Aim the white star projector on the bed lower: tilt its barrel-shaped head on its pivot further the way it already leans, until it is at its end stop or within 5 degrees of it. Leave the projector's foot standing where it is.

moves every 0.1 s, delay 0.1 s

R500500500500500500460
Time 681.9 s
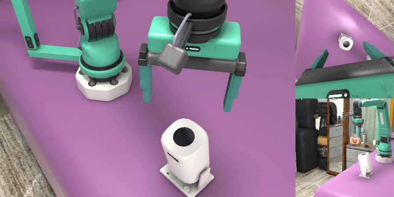C545 R515585333500600500401500516110

R501503502500504500460
R504507506500510500460
R508516513500515500460
R513526521500517500460
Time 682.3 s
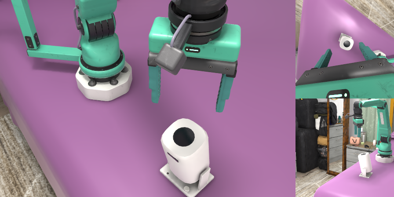C545 R516587335500600500403500525068

R517535528500518500460
R520541532500518500460
R521544535500518500472
R522545536500518500500
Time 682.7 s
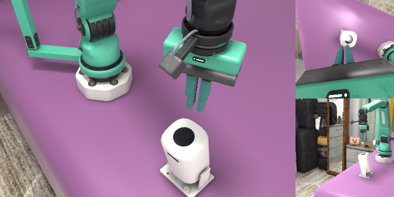C545 R522600345500600500411500546000

R521543535500518500500
R520540533500518500500
R516533527500518500500
R512524520500518500500
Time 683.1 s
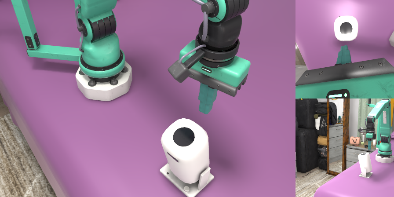C545 R529615357500600500423500564000

R507514512500514500500
R503507505500509500500
hold
hold
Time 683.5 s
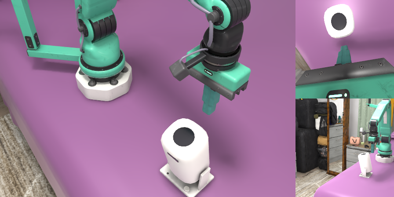C545 R531618360500600500432500573000

R500500500
hold
R500505500
R500512500
R497518498
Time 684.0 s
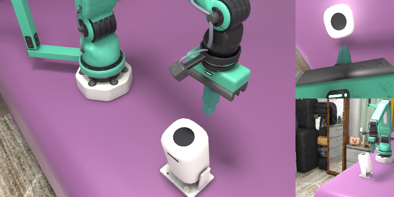C545 R531620360500600500432500574000

R493519494
R491515491
R490509490
R489504490
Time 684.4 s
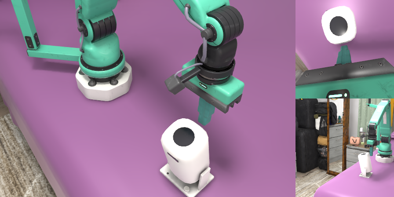C545 R528625357500600500432500573000

R488501489
R487501487
R486502486
R485504486
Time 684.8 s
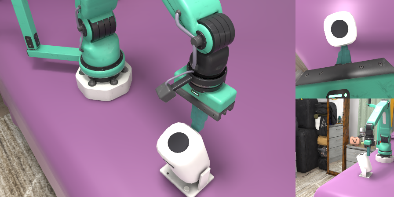C545 R524626353500600500432500574000

R484505486
R485506487
R488507488
R490507490
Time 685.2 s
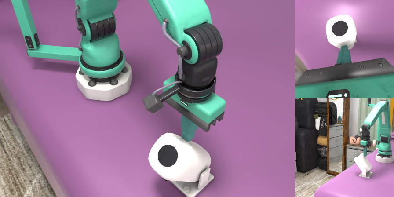C545 R519628349500600500432500574000

R493506493
R495503495
R497502498
hold
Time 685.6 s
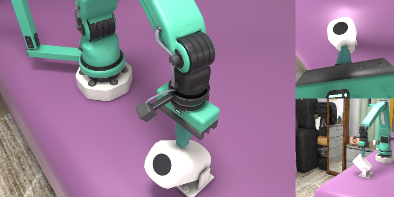C545 R517629347500600500432500574000

hold
R501499500
R503494502
R505487505500500500540
R509474508500500500540
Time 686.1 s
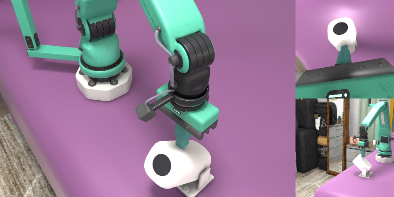C545 R517628347500600500432500574000

R511462510500500500540
R511453510500500500540
R510452509500500500540
R507460507500500500540
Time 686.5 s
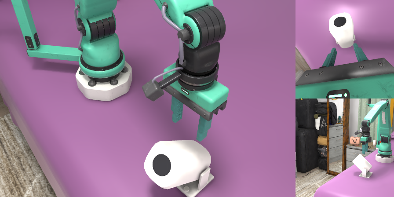C545 R521615350500600500432500573075

R505471505500500500526
R502484502
hold
hold
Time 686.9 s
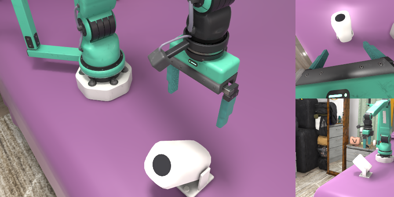C545 R522606352500600500432500573110

R500500500
hold
hold
hold
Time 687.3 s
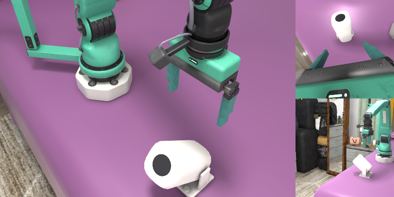C545 R522606352500600500432500573110

hold
hold
hold
hold
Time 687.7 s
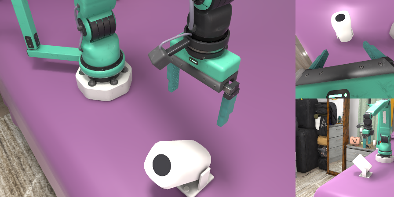C545 R522606352500600500432500573110

done
